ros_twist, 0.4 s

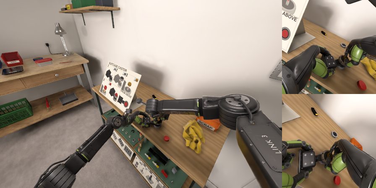R 584 -125 43, 0 1 -100, 75 -67 0, 6, tips 17 32 106, 18 63 107, 6 44 69, -9 40 62, -21 40 56. L 594 -55 32, -8 -82 -56, -99 11 -2, 45, tips 16 -17 124, 23 -78 125, 7 -77 125, -10 -43 56, -22 -41 51. Base. Camera 110 -2 575, 83 -2 -56, -3 -100 0

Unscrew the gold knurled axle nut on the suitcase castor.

right_twist: {linear: {x: 0.001, y: -0.003, z: 0.000}, angular: {x: -0.01, y: -0.01, z: 1.94}}
right_gripper: {position: 0.000}
right_thumb: {thumb_x: -0.004, thumb_y: -0.032, thumb_z: 0.019}
right_index: {index_x: -0.006, index_y: 0.032, index_z: 0.020}
right_middle: {middle_x: 0.000, middle_y: 0.000, middle_z: -0.001}
right_ring: {ring_x: 0.000, ring_y: 0.000, ring_z: -0.004}
right_little: {little_x: 0.000, little_y: 0.000, little_z: -0.003}
left_twist: {linear: {x: 0.000, y: -0.001, z: 0.000}, angular: {x: 0.00, y: 0.00, z: 0.00}}
left_gripper: {position: 0.030}
left_thumb: {thumb_x: 0.000, thumb_y: 0.000, thumb_z: 0.000}
left_index: {index_x: 0.000, index_y: 0.000, index_z: 0.000}
left_middle: {middle_x: 0.000, middle_y: 0.000, middle_z: 0.000}
left_ring: {ring_x: 0.000, ring_y: 0.000, ring_z: 0.000}
left_little: {little_x: 0.000, little_y: 0.000, little_z: 0.000}
cmd_vel: {linear: {x: 0.000, y: 0.000}, angular: {z: 0.000}}
